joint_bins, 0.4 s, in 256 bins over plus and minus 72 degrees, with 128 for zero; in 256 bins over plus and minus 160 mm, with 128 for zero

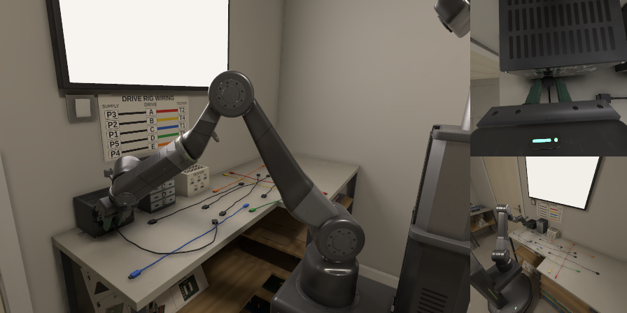R joints -34 45 79 -31 33 56, 668 264 37, 50 0 -86, 1 -100 0, 29. Torso joints 330. Base. Camera -85 652 459, 56 -79 -25, -81 -59 2

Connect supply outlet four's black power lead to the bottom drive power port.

128 126 130 128 129 129 67 128 128 128 128
